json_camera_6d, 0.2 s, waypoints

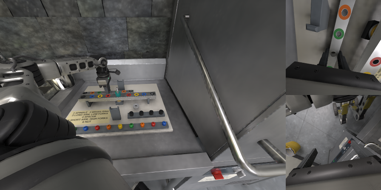R 324 179 -33, 0 79 62, -77 -40 51, 110. L -233 -19 646, 0 78 62, 7 62 -78, 27. Base. Head 40 38. Camera 418, 0 -79 -62
{"right": {"position": [0.324, 0.179, -0.033], "rotation": [-0.644, 0.472, -0.602, -0.765, -0.397, 0.506], "gripper": 0.110}, "left": {"position": [-0.233, -0.019, 0.646], "rotation": [0.997, -0.046, 0.058, 0.075, 0.618, -0.782], "gripper": 0.027}, "base": [0.000, 0.000, 0.000], "head": [0.699, 0.665]}

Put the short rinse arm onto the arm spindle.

{"right": {"position": [0.324, 0.179, -0.033], "rotation": [-0.644, 0.472, -0.602, -0.765, -0.397, 0.506], "gripper": 0.110}, "left": {"position": [-0.233, -0.020, 0.646], "rotation": [0.997, -0.046, 0.058, 0.074, 0.619, -0.782], "gripper": 0.000}, "base": [0.000, 0.000, 0.000], "head": [0.697, 0.664]}
